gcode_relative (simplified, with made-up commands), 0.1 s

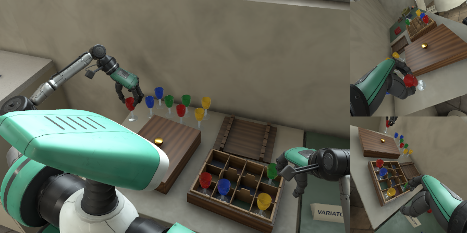R 435 -323 241, 0 0 -100, 73 69 0, 53, tips 15 13 124, 24 80 125, 7 81 125, -10 41 66, -21 39 59. L 570 314 156, 0 0 -100, -26 97 -1, 31, tips 15 -22 124, 24 -68 125, 6 -69 125, -10 -40 63, -21 -39 58. Base. Camera -97 -338 880, 62 41 -66, 53 -85 -4

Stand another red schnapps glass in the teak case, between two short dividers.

T1 G91 G1 X0.0 Y0.0 Z0.0 A0.0 B0.0 C0.0 S52.7
T2 G91 G1 X-0.5 Y-20.6 Z7.4 A0.1 B-0.1 C-0.4 S16.2
T2 M100 (middle) 0.0 -0.1 -0.9
T2 M100 (little) 0.0 -1.0 -0.8
